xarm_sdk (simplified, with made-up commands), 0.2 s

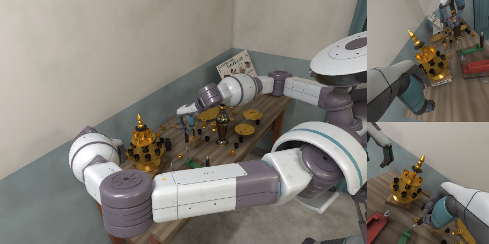R 685 158 251, 8 2 -100, 97 22 8, 4, tips 22 46 153, 30 66 154, 5 74 155. L 745 499 203, 0 0 -100, -64 76 0, 43, tips 21 -26 153, 30 -89 155, 5 -90 155. Base. Camera -141 766 983, 67 -49 -56, -62 -78 -7
right.set_servo_cartesian([685.5, 158.0, 250.8, 175.5, 0.0, 102.6])
right.set_gripper_position(27)
right.move_thumb(21.7, 45.8, 153.1)
right.move_index(30.1, 65.7, 154.2)
right.move_middle(5.3, 74.3, 154.6)
left.set_servo_cartesian([744.6, 499.1, 203.4, 179.8, -0.2, -139.9])
left.set_gripper_position(308)
left.move_thumb(21.1, -25.8, 153.1)
left.move_index(30.0, -89.2, 155.0)
left.move_middle(5.4, -89.5, 154.7)
base.move(0.0, 0.0, 0.0)

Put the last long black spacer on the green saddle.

right.set_servo_cartesian([686.0, 160.7, 241.3, 175.4, 0.5, 102.6])
right.set_gripper_position(0)
right.move_thumb(21.4, 57.8, 149.3)
right.move_index(29.9, 60.6, 152.0)
right.move_middle(6.0, 66.0, 151.2)
left.set_servo_cartesian([744.3, 499.5, 203.1, 179.9, -0.2, -139.9])
left.set_gripper_position(310)
left.move_thumb(21.2, -25.5, 153.1)
left.move_index(30.1, -89.2, 155.0)
left.move_middle(5.4, -89.5, 154.8)
base.move(-0.2, 0.1, 0.0)
